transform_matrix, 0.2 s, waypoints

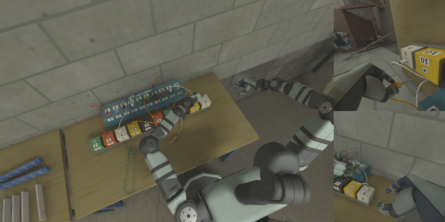R 507 -305 1068, 7 57 -82, 99 -13 -1, 16, tips 12 19 104, 13 59 105, 5 36 62, -8 34 56. L 630 -95 973, 78 -14 -62, 17 98 0, 1, tips 13 -30 104, 15 -50 105, 6 -38 52, -8 -37 47. Base. Camera 119 223 1915, 45 -12 -89, -37 -93 -6
right matrix: 0.113 0.991 0.070 0.507 0.811 -0.133 0.570 -0.305 0.574 -0.008 -0.819 1.068; gripper: 0.016; thumb: 0.012 0.019 0.104; index: 0.013 0.059 0.105; middle: 0.005 0.036 0.062; ring: -0.008 0.034 0.056
left matrix: -0.607 0.173 0.776 0.630 0.103 0.985 -0.139 -0.095 -0.788 -0.004 -0.616 0.973; gripper: 0.001; thumb: 0.013 -0.030 0.104; index: 0.015 -0.050 0.105; middle: 0.006 -0.038 0.052; ring: -0.008 -0.037 0.047
base: 0.000 0.000 0.000

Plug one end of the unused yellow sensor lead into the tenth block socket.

right matrix: 0.113 0.991 0.070 0.506 0.811 -0.133 0.570 -0.305 0.574 -0.007 -0.819 1.068; thumb: 0.013 0.019 0.104
left matrix: -0.605 0.169 0.778 0.631 0.097 0.986 -0.138 -0.097 -0.790 -0.008 -0.613 0.945; gripper: 0.000; thumb: 0.017 -0.045 0.099; index: 0.016 -0.035 0.100; ring: -0.008 -0.036 0.047
